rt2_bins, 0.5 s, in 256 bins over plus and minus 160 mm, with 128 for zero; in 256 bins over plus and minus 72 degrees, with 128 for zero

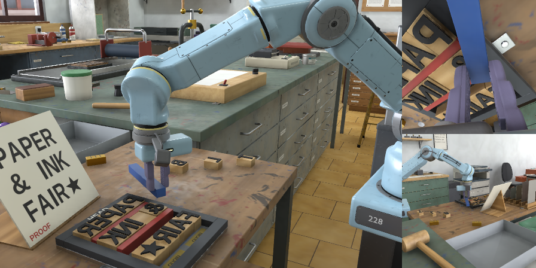R 567 -371 71, 0 0 -100, -94 35 0, 19. Base. Camera 1044 132 388, -74 -60 -30, -63 78 0

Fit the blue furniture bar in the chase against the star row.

0 193 206 127 127 129 51 209 128 128 128
